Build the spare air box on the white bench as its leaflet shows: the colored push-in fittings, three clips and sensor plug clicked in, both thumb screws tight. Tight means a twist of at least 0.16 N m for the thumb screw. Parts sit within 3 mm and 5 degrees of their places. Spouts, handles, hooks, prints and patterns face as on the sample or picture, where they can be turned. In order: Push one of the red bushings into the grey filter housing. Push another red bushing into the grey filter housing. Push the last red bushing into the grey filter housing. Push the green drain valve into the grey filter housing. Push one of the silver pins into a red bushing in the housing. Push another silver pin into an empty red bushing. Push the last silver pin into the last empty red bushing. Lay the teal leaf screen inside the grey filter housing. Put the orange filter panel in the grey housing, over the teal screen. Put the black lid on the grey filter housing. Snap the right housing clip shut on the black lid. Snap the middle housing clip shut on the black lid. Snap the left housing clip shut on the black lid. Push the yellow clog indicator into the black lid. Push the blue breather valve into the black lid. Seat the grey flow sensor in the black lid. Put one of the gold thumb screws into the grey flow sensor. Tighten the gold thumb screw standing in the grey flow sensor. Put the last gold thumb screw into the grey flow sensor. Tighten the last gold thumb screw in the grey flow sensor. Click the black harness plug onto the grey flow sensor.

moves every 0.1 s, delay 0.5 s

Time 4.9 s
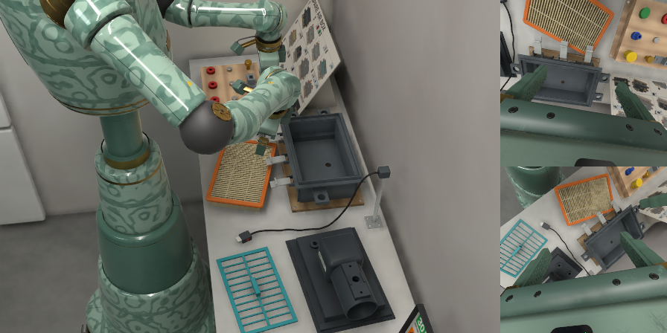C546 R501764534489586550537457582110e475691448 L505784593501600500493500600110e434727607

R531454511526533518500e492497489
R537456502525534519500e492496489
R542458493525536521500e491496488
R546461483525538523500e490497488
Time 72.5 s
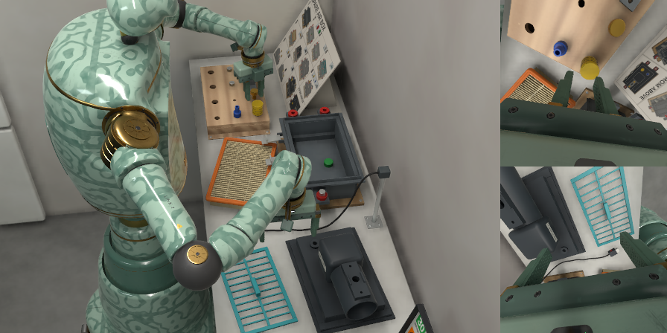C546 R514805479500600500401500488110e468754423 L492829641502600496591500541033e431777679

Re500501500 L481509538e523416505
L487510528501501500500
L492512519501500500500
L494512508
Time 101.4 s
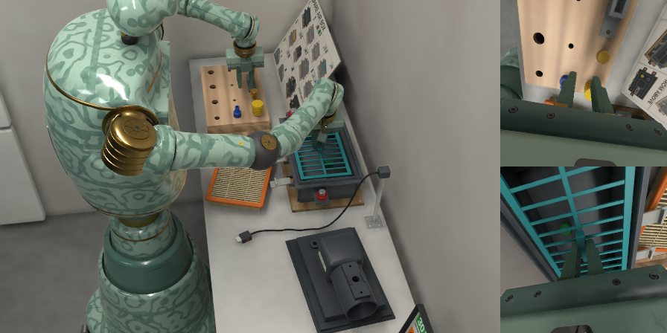C546 R541832580496599515401498488012e498770516 L489826646500600500599500512024e427769684

R499526498
R499528498
R499530498
R502501501500500500500 L503501501
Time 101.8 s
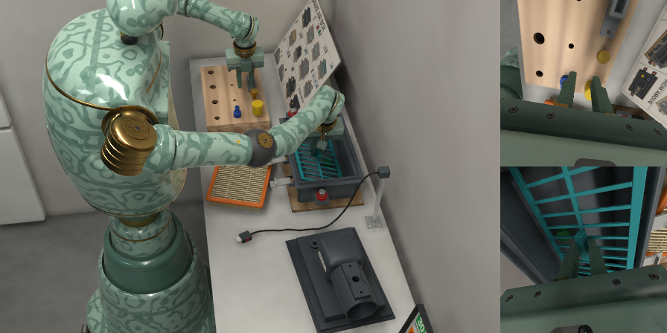C546 R542836580496599515401498489016e496771519 L489826646500600501599500512024e427769683

hold
R502502501
hold
hold
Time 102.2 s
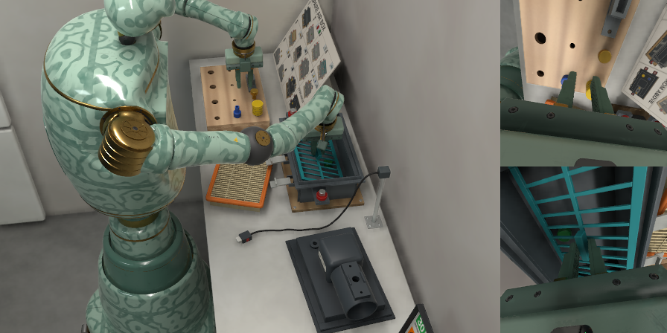C546 R542836580497599515401499489016e496771520 L488826646500600501599499512024e427769683

R499500500
R499502500
R499504499500500499500
R499505498500500498500
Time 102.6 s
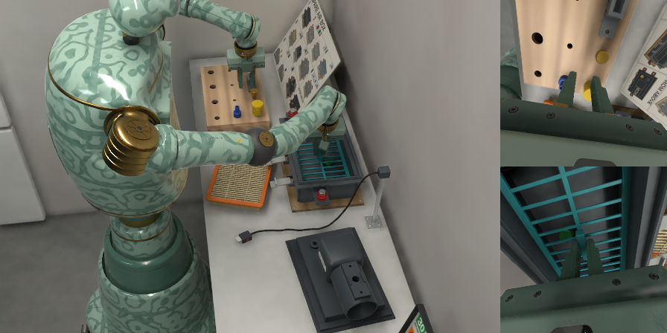C546 R543837581497599515401499488011e496771520 L489827646500600500599500512024e427769684

R499507498
R499507499
R499507500
R499506500 L499500500
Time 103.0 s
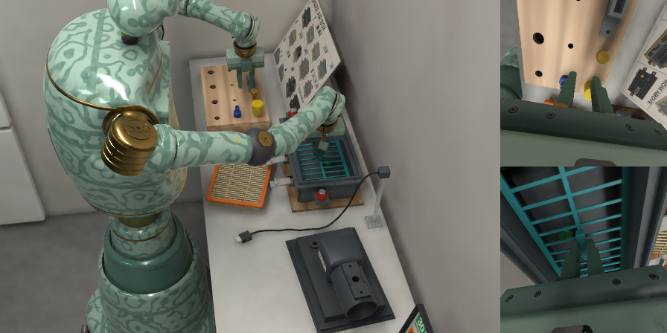C546 R543838581498599515401500488011e496772520 L489827646500600500599500512024e427769684

R499505500
R499503499
hold
R499502499
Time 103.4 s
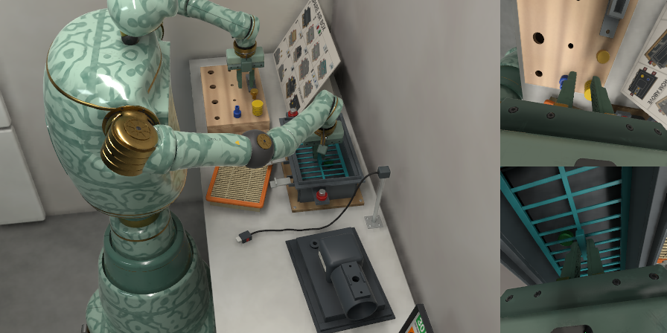C546 R543842580499599515401501488011e495773520 L489827646500600500599500512024e427769684

hold
hold
R499502500500500499518
hold
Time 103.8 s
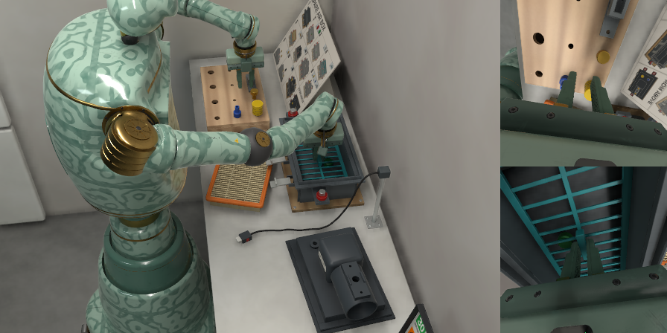C546 R543842580498599515401500488011e494773521 L489827646500600500599500512024e427769684

hold
hold
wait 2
R500496499 L501501492500502500526
R500490499 L502503483500504500500
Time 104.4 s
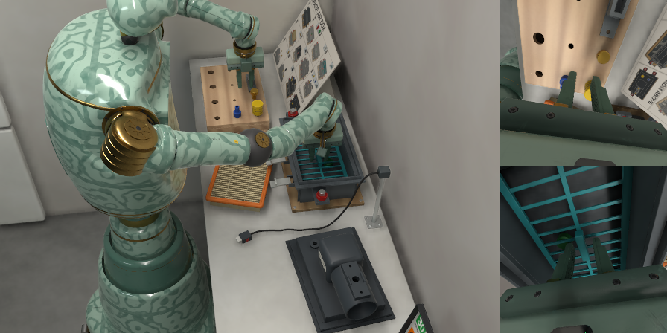C546 R543843580499599515401501488029e494773521 L489827646500600500599500512024e427769684

R499481499 L505506469500508500500
R497474498500501500521 L507509456500511500500
R491471493 L508510447500513500500
R483471487499503501500e511498467 L508510445500514500500e531535469
R473472480498504501500 L507512448500513499500e527532468
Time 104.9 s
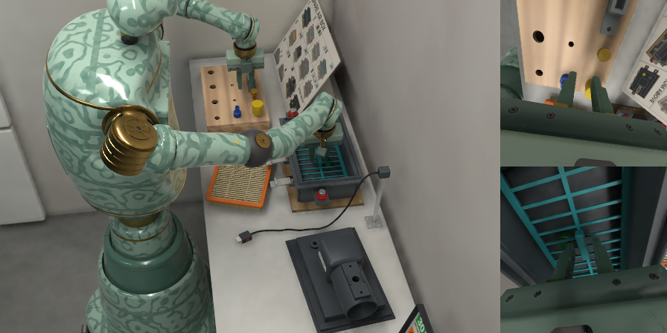C546 R543841580499599515401501488029e495773520 L489827643500600500600500509024e429772682

R466474475497505500500 L506514456500511499500e521527470
R461479472497506501500 L504516472500507500500
R460485472497506501500 L501515489
R459493472497506501500 L499510498
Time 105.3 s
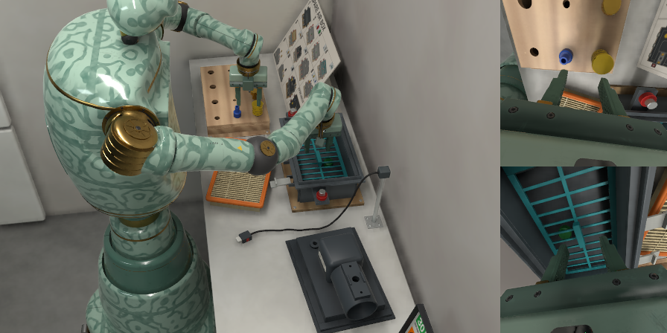C546 R538829577500599514400501491050e499773510 L493832620500600501599500489050e440786672

R459500472497506501500
R458507471497506502500 L500500500
R458513470496506502500
R457516470496505502500
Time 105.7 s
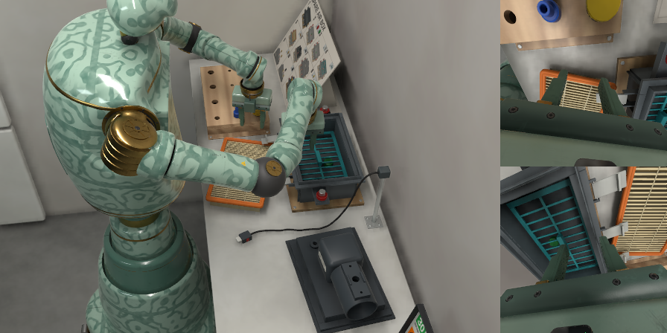C546 R524821567501599511400501498050e502772492 L494838611500600501598500481050e446794663

R457517471497505501500
R457518471497506501500e489512478
R458518471497506501500
R462519474497505501500
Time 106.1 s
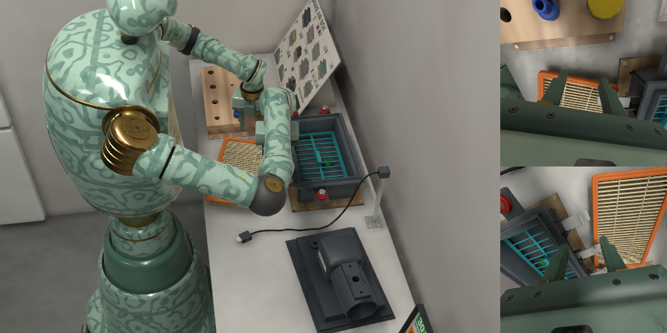C546 R506823555501600507400501507050e501773479 L494839611500600501598500481050e445795662

R468519478497504501500
R480519486498503501500
R492516494
R499510499
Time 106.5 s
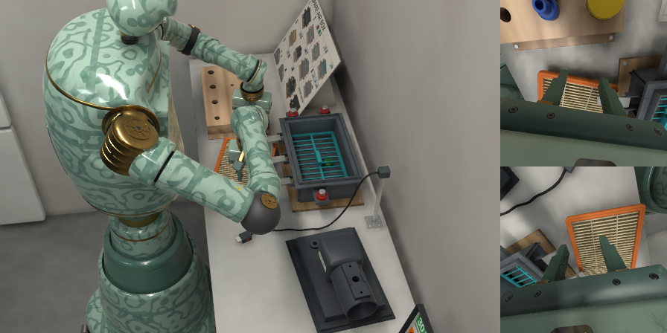C546 R488830543501600503401501515050e497777470 L494839611500600501598500481050e445794662

hold
hold
hold
hold
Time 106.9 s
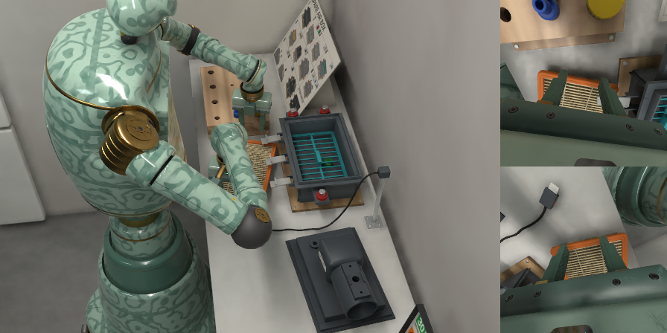C546 R480839537500600500402500519050e492781466 L494839611500600501598500481050e445794662

hold
R499499501
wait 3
R500505500 L499504500
R500510499 L499509500
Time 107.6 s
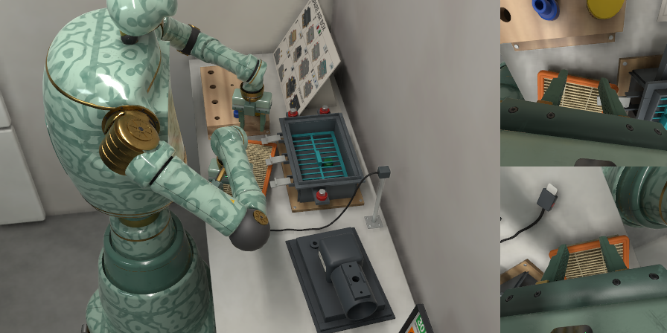C546 R480839537500600500402500519050e492782466 L494839611500600501598500481050e445794662

R499516499 L499515500
R499519499499500500500 L499518499
R500518502 L499516497499500499500
R500513504 L498512496
R501507507 L498506493
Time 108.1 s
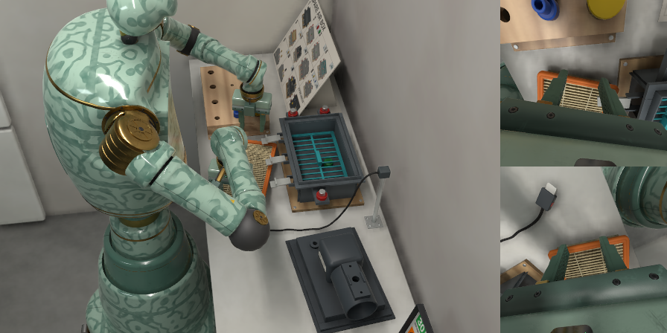C546 R480841537500600500402500519050e491783466 L494841611500600501598500481050e444795662

R501502509 L498502491
R501499509 L499499491e502505493
R501499509 L498499490
hold
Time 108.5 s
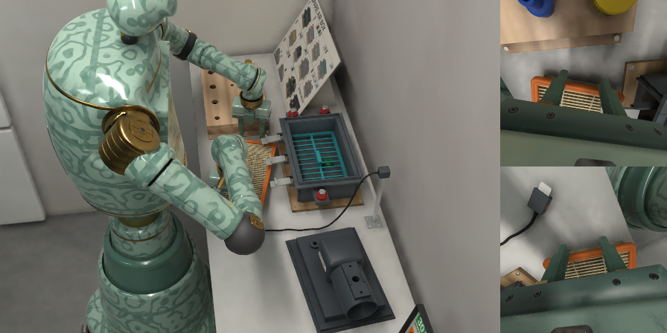C546 R480848538500600499402500519050e489787467 L494847610501600500598499481050e441798660

hold
R502496508503498499500e498503501 L493497489496498501500
R503494507503496499500 L489494489496496501500
R504493506503492499500 L481493489496492501500
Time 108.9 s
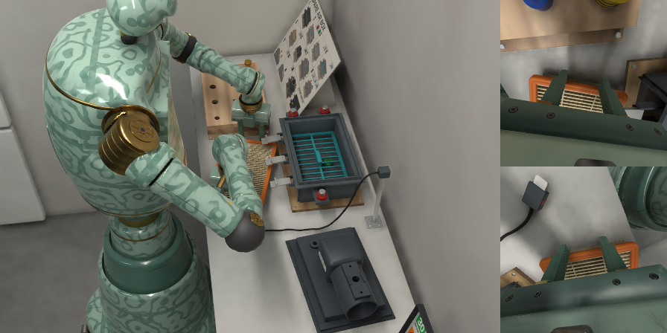C546 R480849539500600498402500519050e490787470 L494848609501600503598499481050e442800658

R505493506503488500500 L474495489496488501500
R505494506503486500500 L471497488496486501500
R504494507504486500500 L472496488495487501500
R503492508504487500500 L474494487495488501500
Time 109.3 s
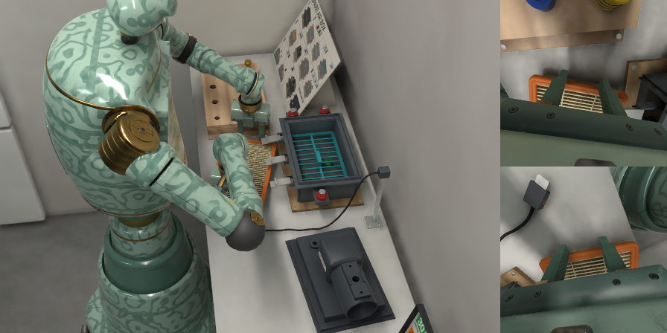C546 R480848539500600497401500517050e490787470 L493847609502600503599499483050e441799659

R502489509504489500500 L477491487496489500500
R500482509503493500500 L485483488496493500500e498499502
R499474509 L494475489
R503469510504499501500 L503471490495499501500
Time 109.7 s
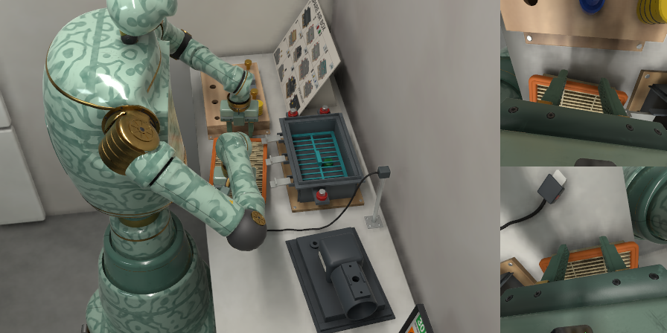C546 R483847538500600497400500499050e491786469 L482846609501600504600499501050e436798662

R509468510504499501500 L509469490
R517466511 L518467491
R523464513 L525466493
R528464514e510479504 L530466494
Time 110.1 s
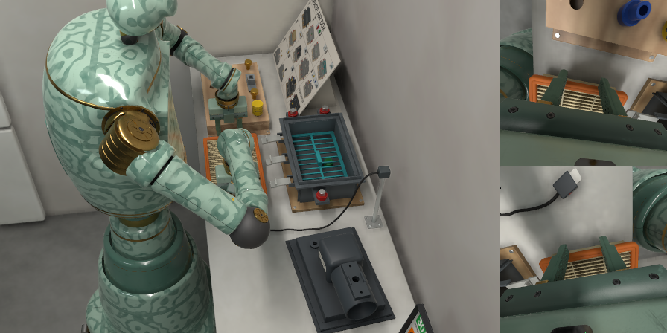C546 R484839538501600496401501488050e494782469 L477839609501600504599499512051e435796665

R531467514e508482504 L533467494
R534470513e507485505 L536471494
R535475514 L537476494496500500500
R537481514 L539483495e524496487
